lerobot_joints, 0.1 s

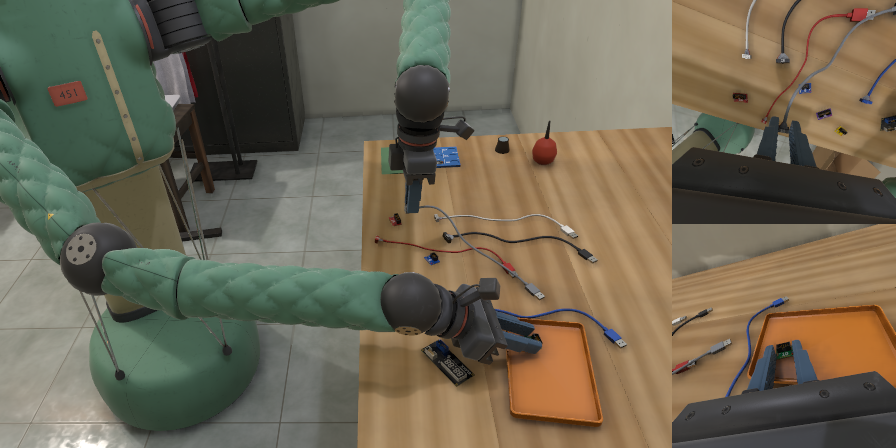R joints 69 -9 -68 42 -99 32 -26, 1034 381 21, 43 76 -48, 87 -50 -1, 24. L joints 114 60 -120 106 102 -78 101, 745 389 114, -4 -6 -100, 87 -50 0, 16. Torso joints 574. Camera 1389 -138 711, -69 39 -61, 55 83 -8
{"right_j1.pos": 69.2, "right_j2.pos": -9.0, "right_j3.pos": -67.8, "right_j4.pos": 42.0, "right_j5.pos": -99.3, "right_j6.pos": 31.8, "right_j7.pos": -26.1, "right_grip.pos": 22, "left_j1.pos": 113.7, "left_j2.pos": 60.1, "left_j3.pos": -119.7, "left_j4.pos": 105.7, "left_j5.pos": 102.4, "left_j6.pos": -77.5, "left_j7.pos": 100.9, "left_grip.pos": 15, "t1.pos": 573.6}

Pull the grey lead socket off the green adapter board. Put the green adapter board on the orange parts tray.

{"right_j1.pos": 69.0, "right_j2.pos": -9.1, "right_j3.pos": -67.8, "right_j4.pos": 41.9, "right_j5.pos": -99.3, "right_j6.pos": 31.6, "right_j7.pos": -26.1, "right_grip.pos": 0, "left_j1.pos": 113.6, "left_j2.pos": 60.0, "left_j3.pos": -119.7, "left_j4.pos": 105.7, "left_j5.pos": 102.4, "left_j6.pos": -77.5, "left_j7.pos": 100.8, "left_grip.pos": 0, "t1.pos": 573.7}
